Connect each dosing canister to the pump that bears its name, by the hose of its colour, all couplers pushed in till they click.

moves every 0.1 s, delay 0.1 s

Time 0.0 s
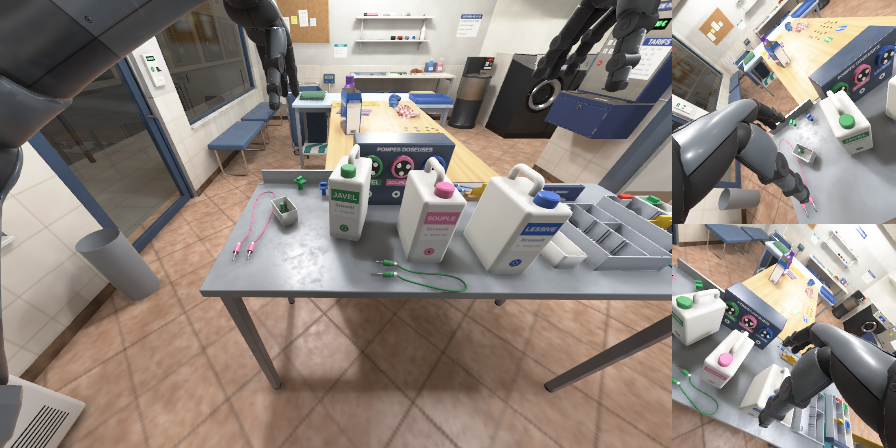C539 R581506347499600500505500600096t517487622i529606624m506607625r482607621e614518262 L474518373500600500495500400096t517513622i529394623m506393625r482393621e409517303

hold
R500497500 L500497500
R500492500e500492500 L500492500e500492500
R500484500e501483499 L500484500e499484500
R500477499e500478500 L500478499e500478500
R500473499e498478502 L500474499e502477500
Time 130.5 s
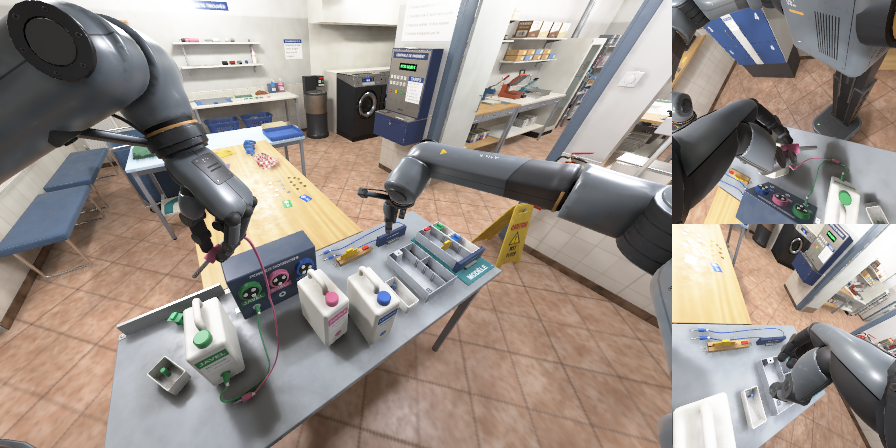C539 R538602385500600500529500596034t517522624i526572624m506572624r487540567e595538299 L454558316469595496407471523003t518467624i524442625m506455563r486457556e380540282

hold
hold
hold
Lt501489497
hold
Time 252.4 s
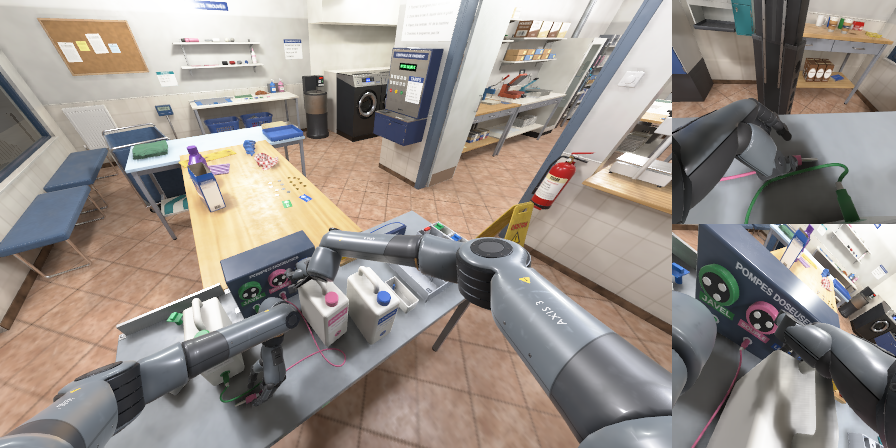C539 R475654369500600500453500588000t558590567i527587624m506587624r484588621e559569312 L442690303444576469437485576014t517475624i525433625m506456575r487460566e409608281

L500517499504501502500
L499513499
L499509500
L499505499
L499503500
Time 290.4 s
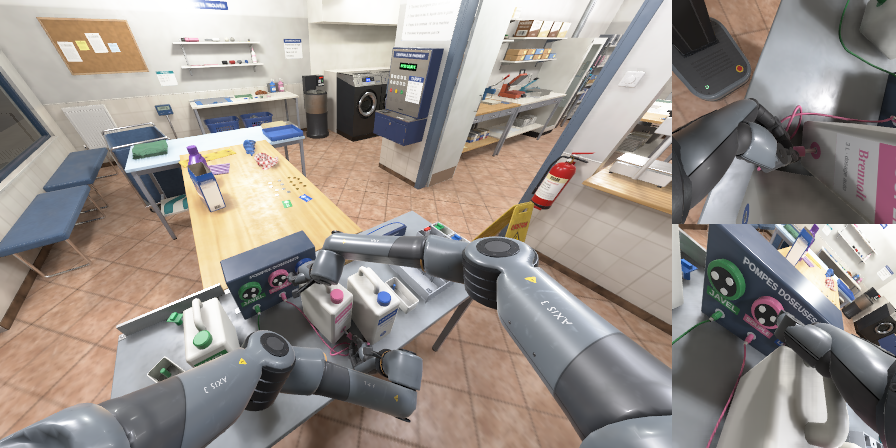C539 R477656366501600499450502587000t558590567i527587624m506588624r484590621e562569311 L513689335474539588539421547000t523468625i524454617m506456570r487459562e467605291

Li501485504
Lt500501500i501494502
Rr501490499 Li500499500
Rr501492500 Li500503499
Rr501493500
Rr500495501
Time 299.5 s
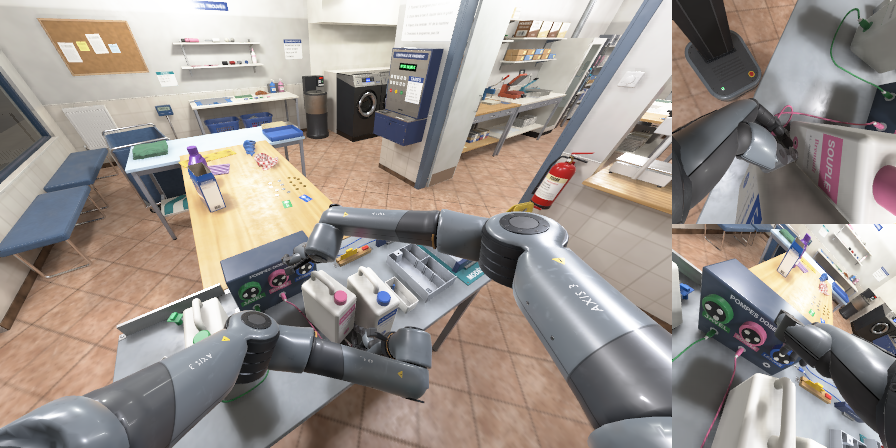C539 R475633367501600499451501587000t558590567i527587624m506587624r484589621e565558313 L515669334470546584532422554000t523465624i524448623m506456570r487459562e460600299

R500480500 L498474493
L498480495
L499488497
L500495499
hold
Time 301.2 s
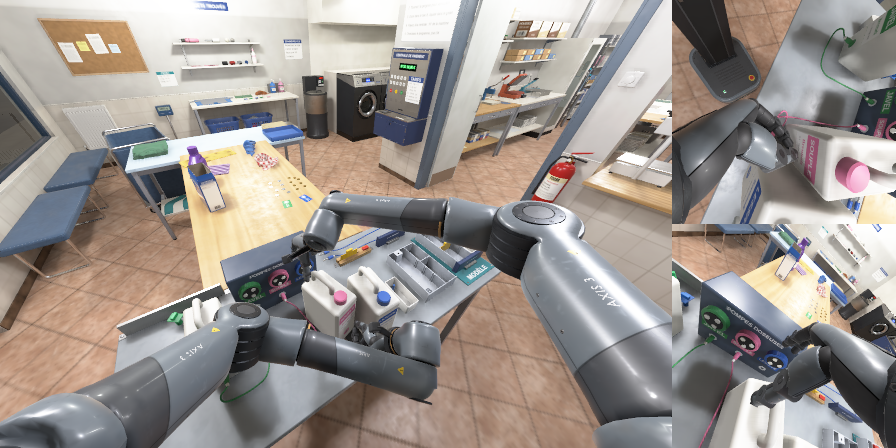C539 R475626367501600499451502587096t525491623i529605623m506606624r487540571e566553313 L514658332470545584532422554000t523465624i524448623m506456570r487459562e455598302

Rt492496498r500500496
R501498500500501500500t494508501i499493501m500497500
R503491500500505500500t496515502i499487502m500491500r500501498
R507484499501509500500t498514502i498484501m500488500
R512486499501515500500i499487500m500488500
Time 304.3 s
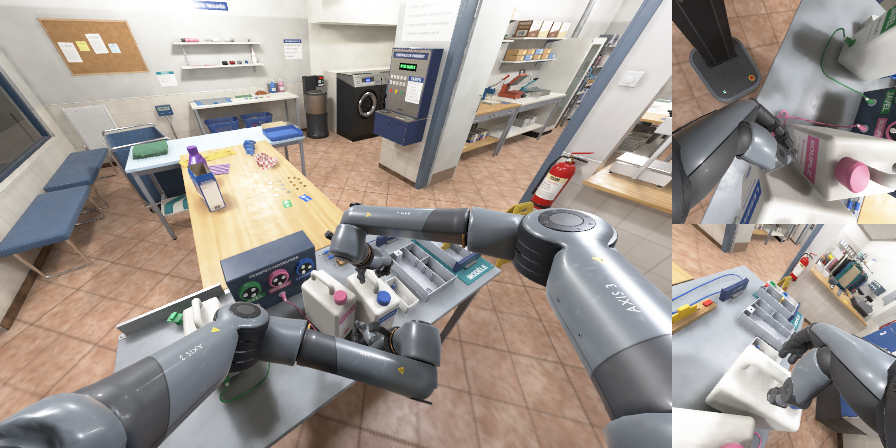C539 R525637364501600500586500550051t517513624i527581625m506581624r487540567e575555310 L514658332470545584532422554000t523465624i524448623m506456570r487459562e455598302

R501510499
hold
R500500500
hold
Rt500503500i500497500m500497500
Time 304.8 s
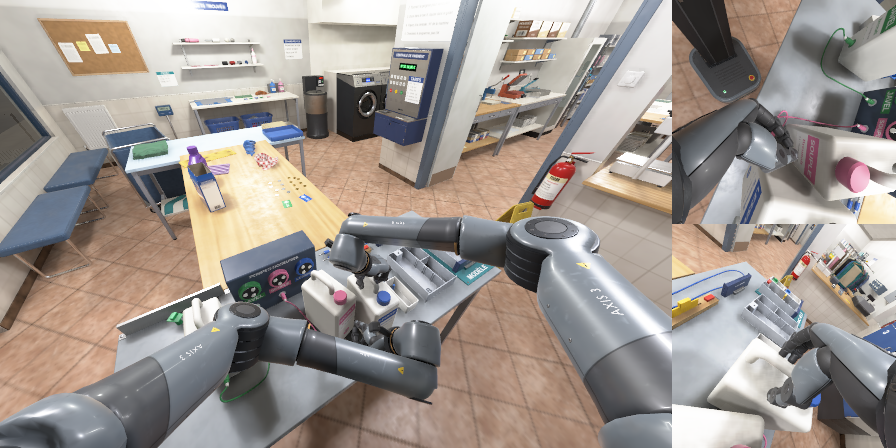C539 R525642364500600500586500551051t517513624i527581625m506581624r487540567e573558311 L514658332470545584532422554000t523465624i524448623m506456570r487459562e455598302

Rt500505500i500495500m500495500
Rt500505500
Rt500505500i500495500m500495500
Rt500504500i500495500m500495500
Rt500504500i500495500m500495500
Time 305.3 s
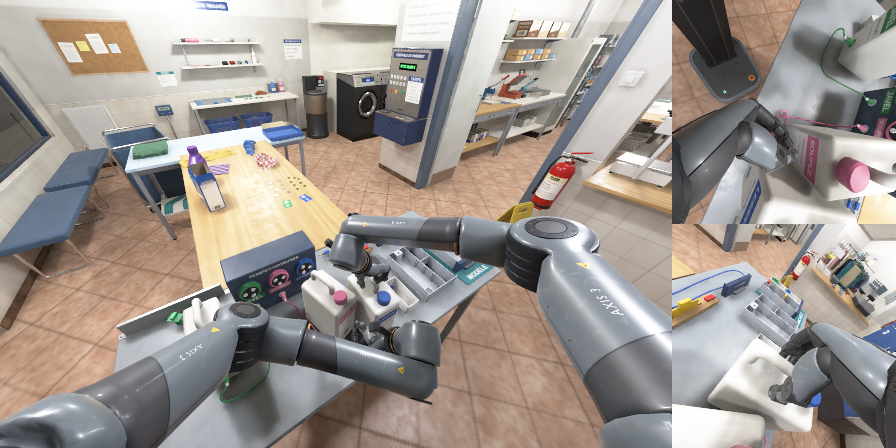C539 R525642364500600500586500551039t517519624i526575625m506575624r487540567e573558311 L514658332470545584532422554000t523465624i524448623m506456570r487459562e455598302

Rt500504500i500495500m500495500
Rt500505500i500495500m500496500
Rt500505500i500495500m500495500
Rt500505500i500495500m500495500
Rt500505500i500495500m500495500
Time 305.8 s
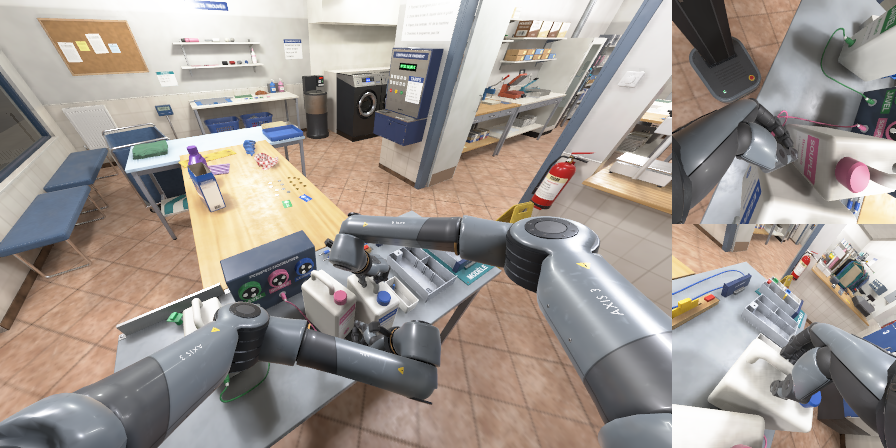C539 R525642364500600500586500551025t517525624i525567625m506567624r487540567e574558311 L514658332470545584532422554000t523465624i524448623m506456570r487459562e455598302

Rt500505500i500495500m500495500
Rt500505500i499495500m500495500
Rt500506500i499495500m500495500
Rt500506500i499494500m500495500
Rt500506500i499494500m500495500
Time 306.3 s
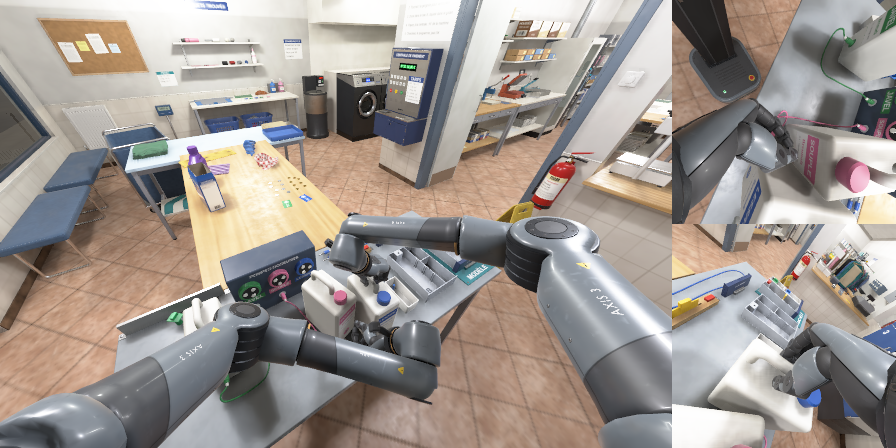C539 R525642364500600500586500551010t517533624i525559625m506559624r487540567e574558311 L514658332470545584532422554000t523465624i524448623m506456570r487459562e455598302

Rt500506500i499494500m500495500
Rt500506499i500499499m500495500
Rt500502499i500496499m500499500
Rt502519492i499488495m500493496r500500499
Rt505535481i498479490m500486490r500500497
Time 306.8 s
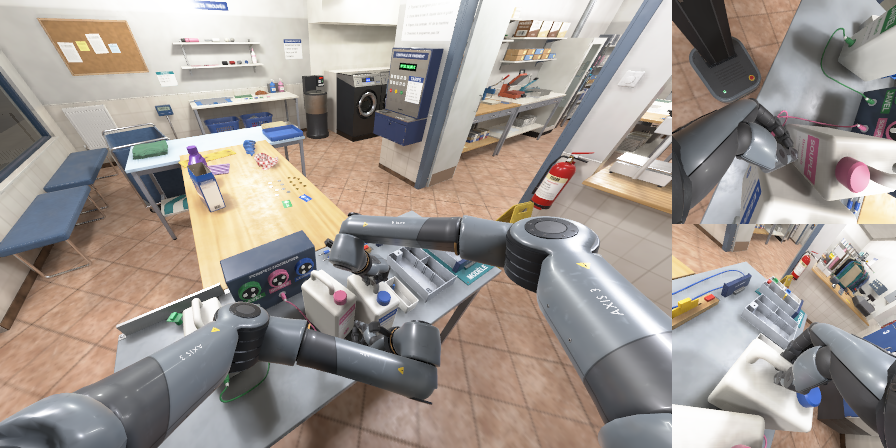C539 R525642364500600500586500551000t517538624i524556625m506553624r487540567e573558311 L514658332470545584532422554000t523465624i524448623m506456570r487459562e455598302

Rt508544471i498473486m500481487
Rm500484489r500500497
R501496500t508540473m500486491r500500497
R502491500t508540474m500486491r500500497
R502486501r500500497
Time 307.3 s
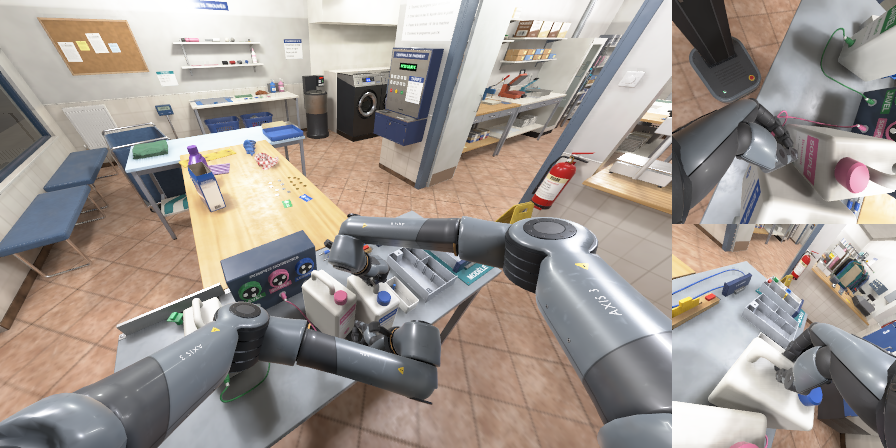C539 R525642363500600500586500550000t516543622i524554624m506548621r487540561e574558310 L514658331470545584532422554000t523465624i524448623m506456570r487459562e456598302

R502482501
R501479500t508541473m500485490r500501497
R502480501
R505483503
R509477505500500500500r500501499
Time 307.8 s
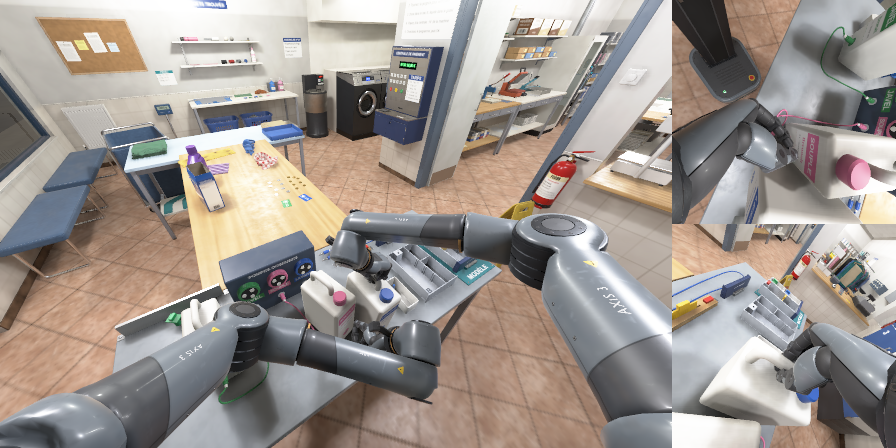C539 R526640364500600500586500551000t515543622i524554624m506550622r487541558e574557309 L514658331470546584532422554000t523465624i524448623m506456570r487459562e455598301

R512478506
R513483507
R513490504
R510488504
R505488503
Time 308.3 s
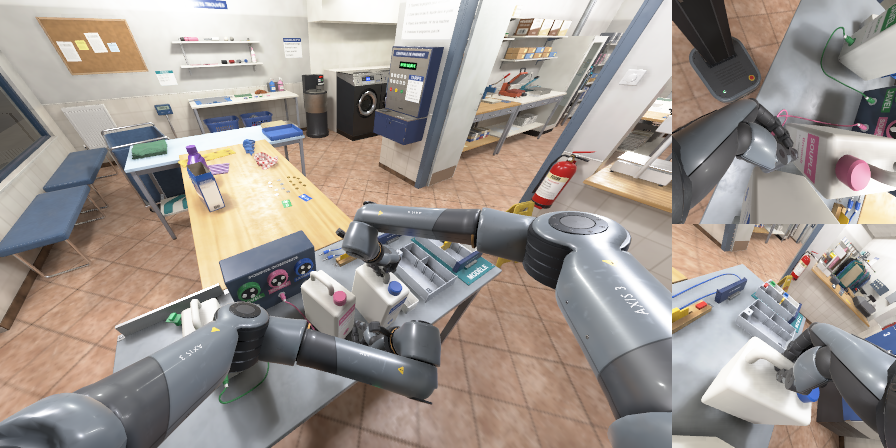C539 R533637369499600500586501551000t515543622i524554624m506550622r487542557e578554308 L514658331470546584532422554000t523465624i524448623m506456570r487459562e454598301

R501494499
R498500496
R497502496
R498500496
R501501496
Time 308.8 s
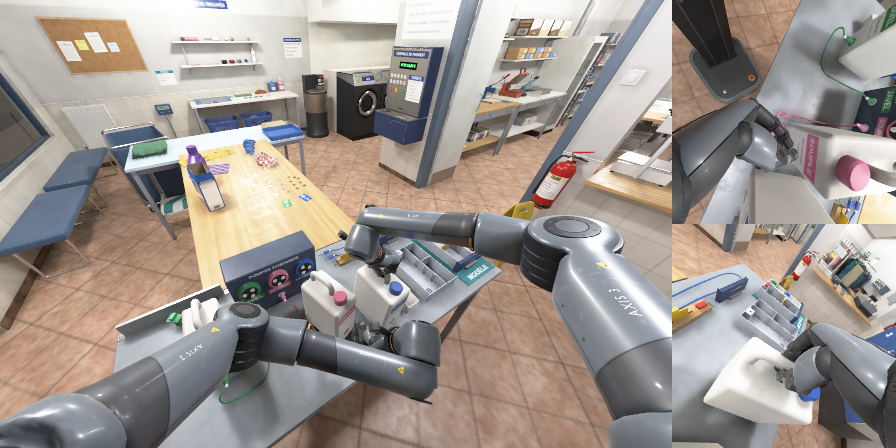C539 R533641370499600500586500551000t515543622i524553624m506549622r487542557e578556308 L514658331470546584532422554000t523465624i524448623m506456570r487459562e455598301

R502502495
R503501495
hold
hold
R503505495t504522489i499487494m500492495
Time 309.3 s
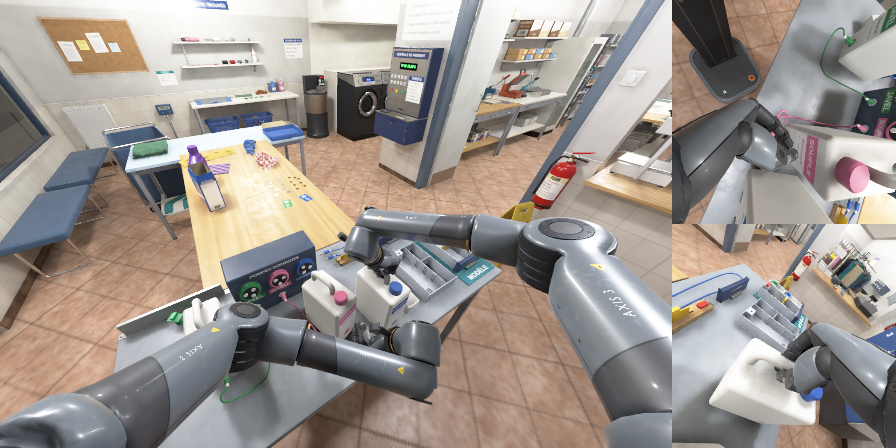C539 R534643371500600501586500551000t515543622i524553624m506549621r487542557e578557309 L514658331470546584532422554000t523465624i524448623m506456570r487459562e456598301

R502502495t500499500i500499500m500499500
R502500494i500501500m500501500
Rt499499500i500501500m500501500
Rt499499499i500501499m500502499
Rt499498500i500502500m500503500
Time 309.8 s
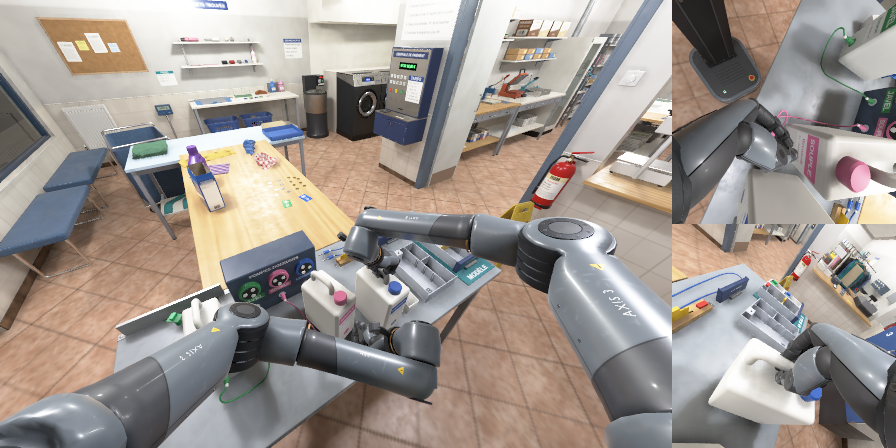C539 R533642370500600501586500551000t516540622i524556624m506551622r487542557e577557309 L514658331470546584532422554000t523465624i524448623m506456570r487459562e455598301

R502502495t500490501i501509500m500512501r500499503
Rt501482501i502516500m500520501r500499505
Rt501480501i502519500m500528501r500499505
Rt501481500i502517500m500528499r500499506
Rt500488500m500512500
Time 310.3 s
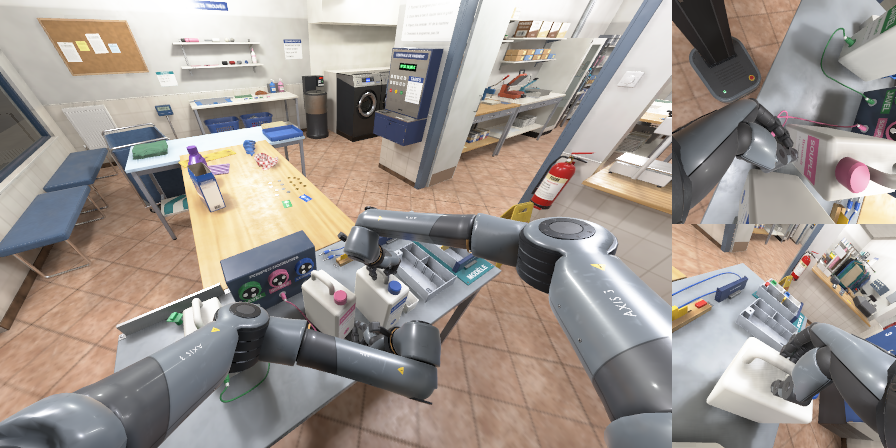C539 R534642370500600500586500551037t516522623i526574624m506576624r487541562e577557310 L514658332470545584532422554000t523465624i524448623m506456570r487459562e455598302

Rm500501501r500500503
R499502498
R499502498m500497501r500500501
hold
hold
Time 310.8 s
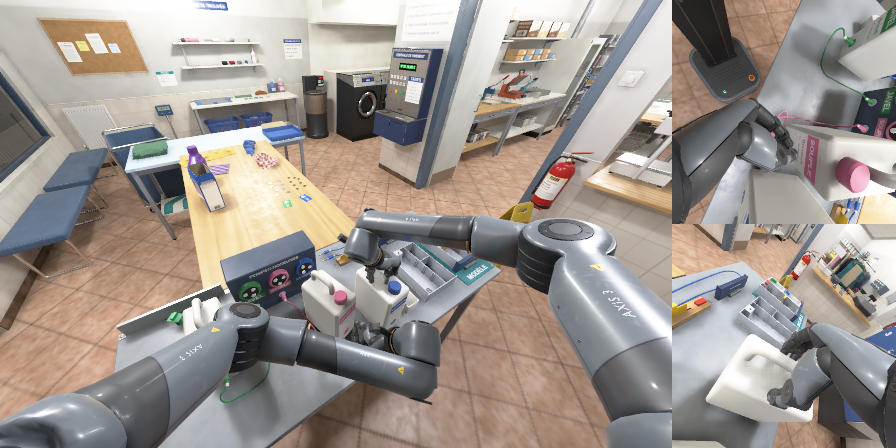C539 R534643370500600500586500551052t516512623i527581624m506581624r487540567e577558309 L514658332470545584532422554000t523465624i524448623m506456570r487459562e455598302

R500500499
hold
R500497500
R500486500
R500474500
R500465500
R503458500
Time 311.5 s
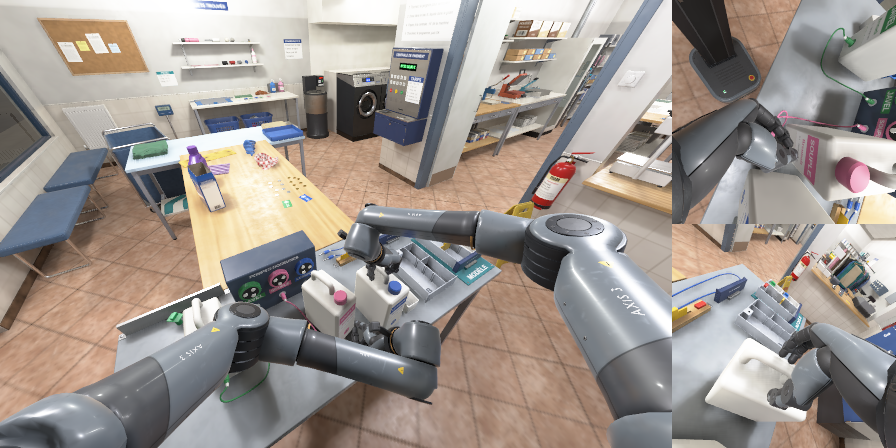C539 R534636369500600500586500551052t516512623i527581624m506581624r487540567e580552309 L514658332470545584532422554000t523465624i524448623m506456570r487459562e455598302

R513456500
R527462500499499499500
R542475501499498499500
R552486500499497499500
R555488499500496500500
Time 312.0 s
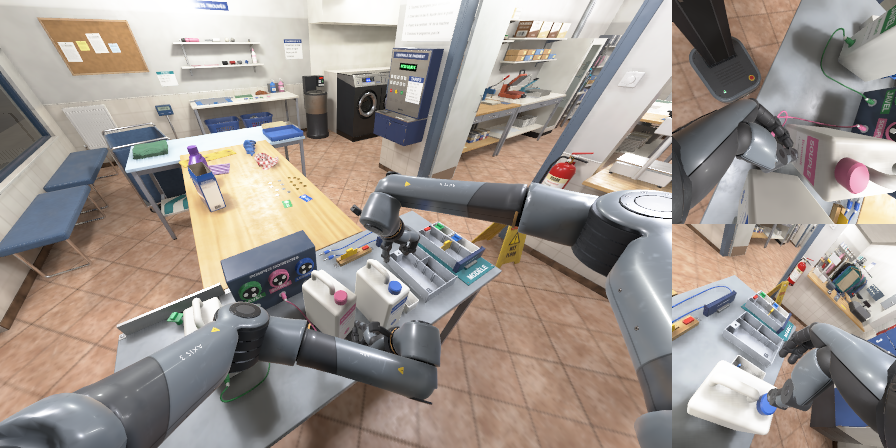C539 R548617370501600499585499553052t516512623i527581624m506581624r487540567e594542301 L514658332470545584532422554000t523465624i524448623m506456570r487459562e456598302

R552486498500496500500
R546487497500497500500
R538489497
R530491498500499500500
R521494499
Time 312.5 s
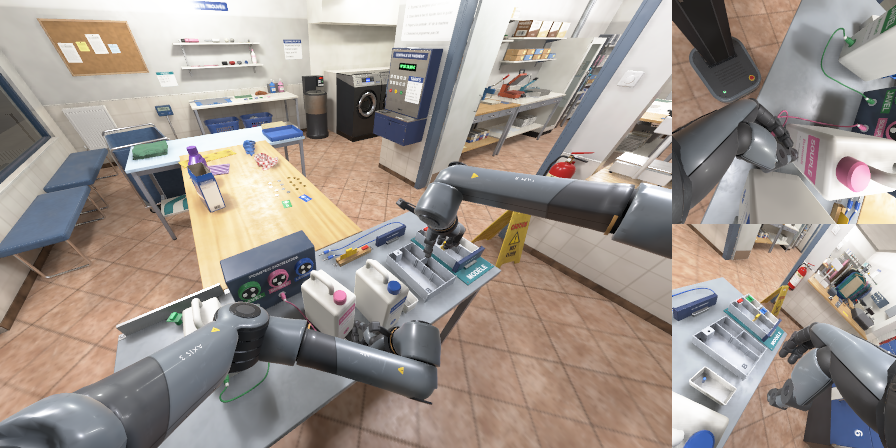C539 R573610368501600500582500557052t516512623i527581624m506581624r487540567e608537287 L514658332470545584532422554000t523465624i524448623m506456570r487459562e455598302

R511498500
R503500500
R499500500500500500500
hold
hold
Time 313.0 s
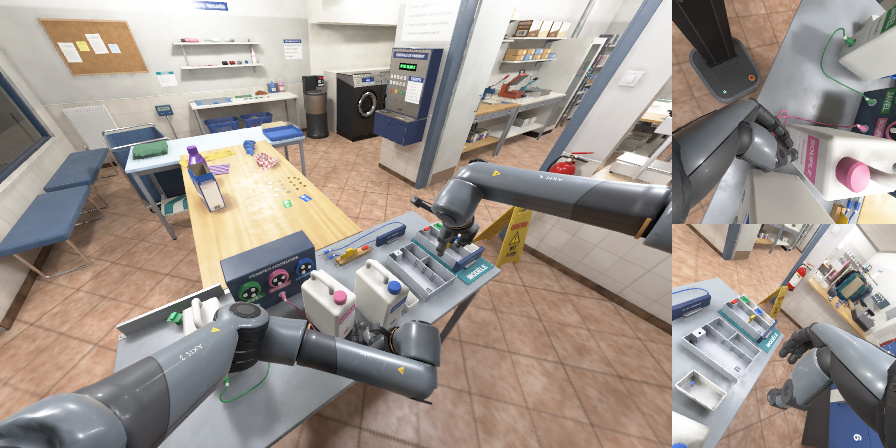C539 R577610368500600500582500558052t516512623i527581624m506581624r487540567e609537285 L514658332470545584532422554000t523465624i524448623m506456570r487459562e455598302

hold
R500499500
R500498501
hold
hold
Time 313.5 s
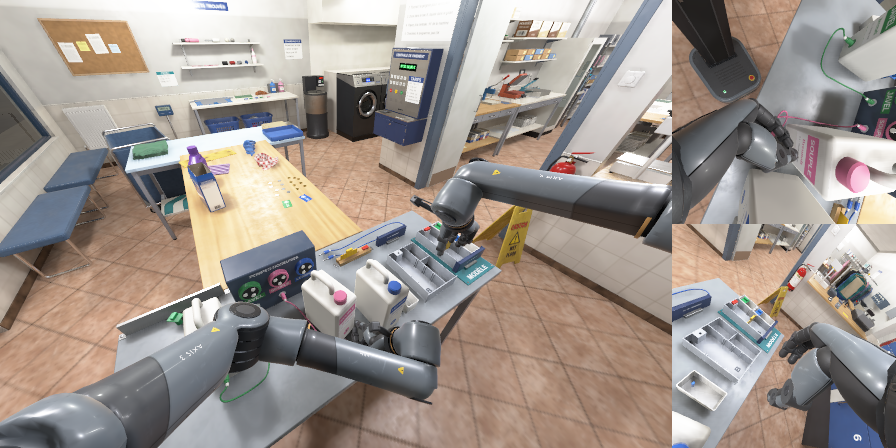C539 R577609368500600500582500558052t516512623i527581624m506581624r487540567e609537285 L514658332470545584532422554000t523465624i524448623m506456570r487459562e455598302

hold
Lt500502500i500497501m500500501
Lt499513503i501484505m500501513
Lt497529502i503463505m500489537r500500502
Lt496537499i504457501m500460551r500501503
Lt496534496i503465496m500438539r500501504
Lt497522495i502480495
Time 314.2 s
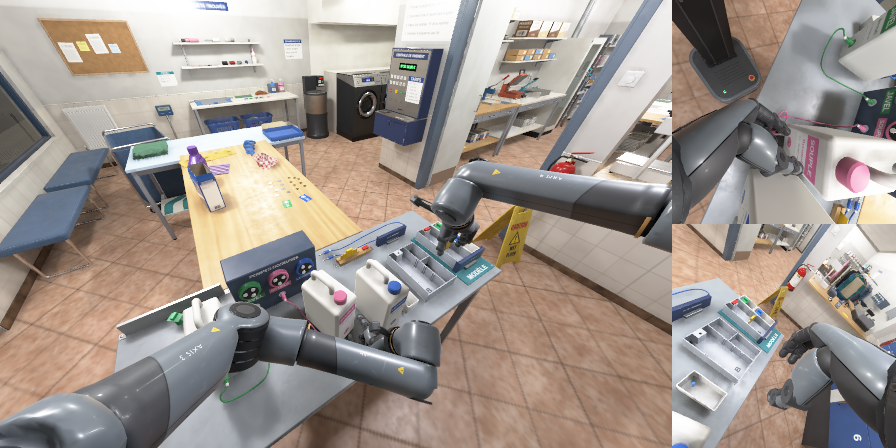C539 R577609368500600500582500558052t516512623i527581624m506581624r487540567e609537285 L514658332470545584532422554059t519496626i528407627m506434617r487460565e455598302

Lt498512497
Lm500490499
Lt500501500
Lt500496501i500499500m500501500
L501493498499497499500t500490502i500505500m500508500e502493504
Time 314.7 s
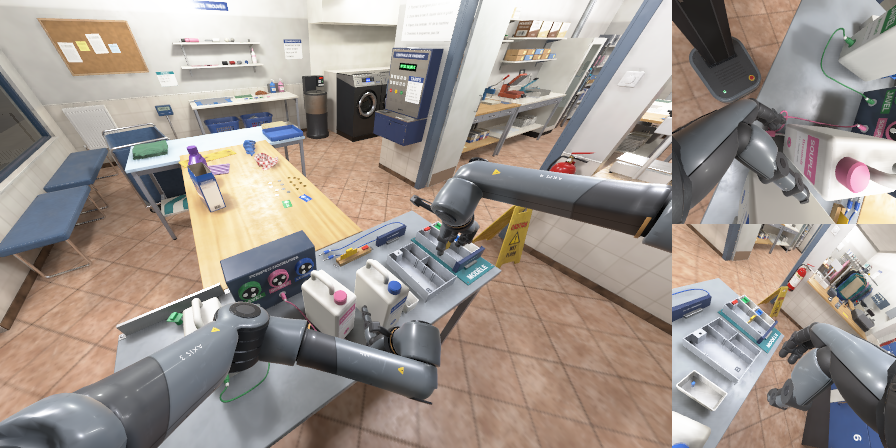C539 R577609368500600500582500558052t516512623i527581624m506581624r487540567e609537285 L514658332470545584532422554096t517513622i529397625m506393625r487460567e455598302

L503484494498493498500t500487501i499511500m500512500e504488508
L505482493496487497500t500488501i499512500m500512500e507486509
L505485494494482495500i499511500m500512500e508485510
L504488497493477493500i499512500m500512500e505482511
L503491499492474492500t500497498i500505500m500511500e502480512
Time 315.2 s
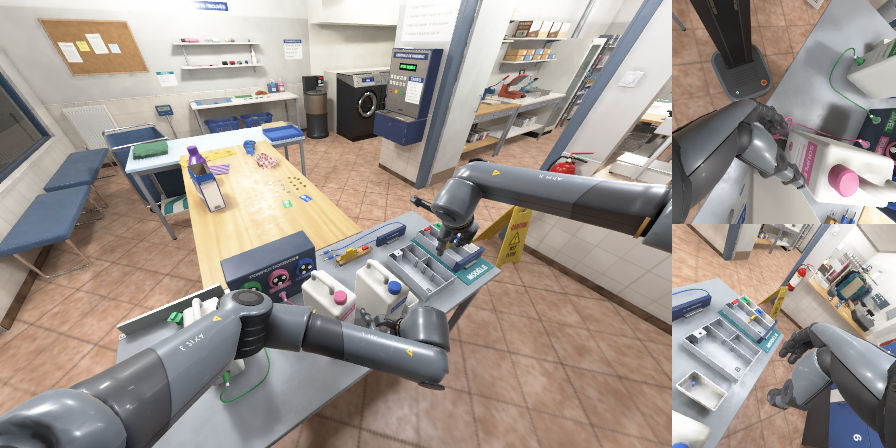C539 R577609368500600500582500558052t516512623i527581624m506581624r487540567e609537285 L515651329458552574517424563071t517497625i527410625m506408625r487460567e458592306

R500500500 L502492500492473491500t500492499i500504500m500505500e498478513
L501493500493473490500t500499500m500501500e491478513
L500494501495472489500t500485499i499511499m500508498r500500499e486481512
L499495502495472488500t500497500i500502500m500502500r500500501e481492507
L499494504496473487500t500497500r500500501
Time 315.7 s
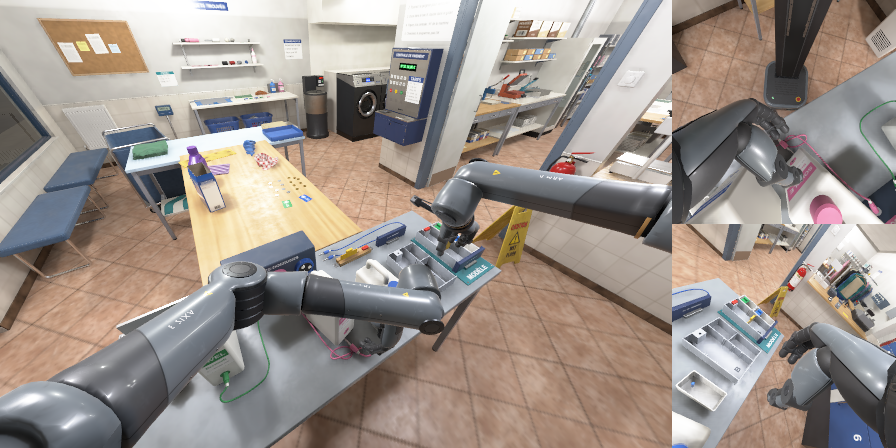C539 R577609368500600500582500558052t516512623i527581624m506581624r487540567e609537285 L516647327439571535464435567049t517487624i526423624m506421624r487460566e453581313

L498494505497474487500m500497501
L498493506499473487500
L498491507500473487500
L497489509501474486500r500500499e467514491
L496487510503474486500
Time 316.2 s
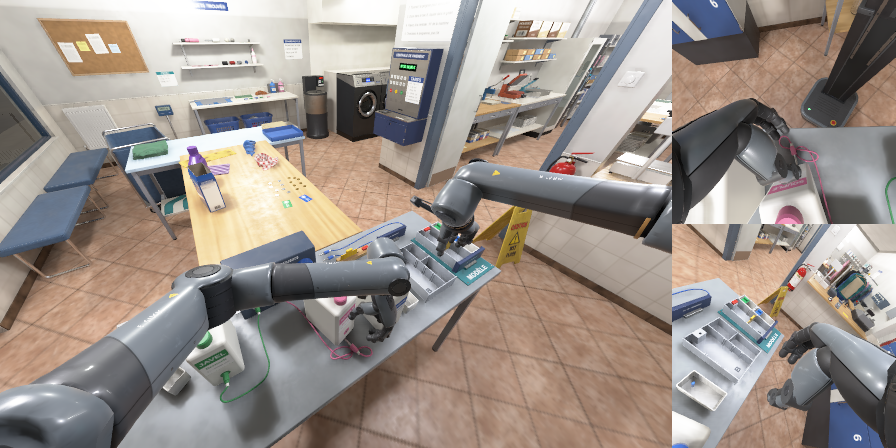C539 R577610368500600500582500558052t516512623i527581624m506581624r487540567e609537285 L516644329447585505425450543052t517488624i527420625m506419625r487460567e441585312

L495484513504474487500
L494481516505474487500
L491478520506474487500
L488476523507474488500
L484476525508474490500
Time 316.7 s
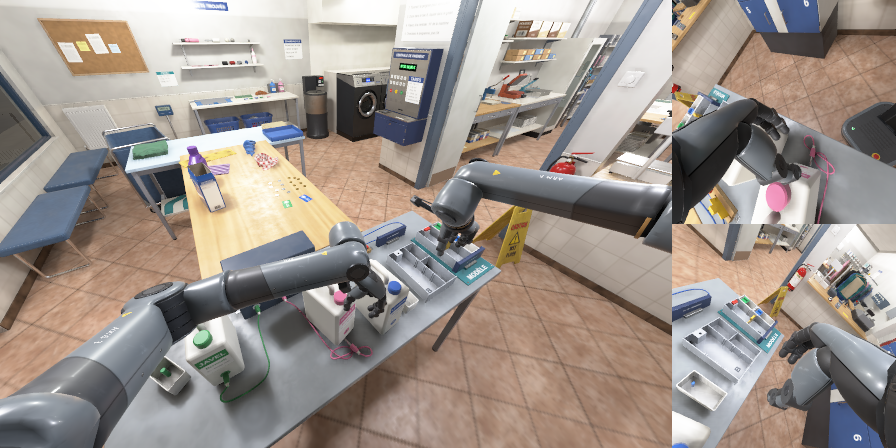C539 R577609368500600500582500558052t516512623i527581624m506581624r487540567e609537285 L514635337472596492404472496052t517488624i527420625m506419625r487460566e423589306

L478477527507473491500
L473480528506473491500
L468483528506474492500
L468490525505476494500
L471496522504479496500
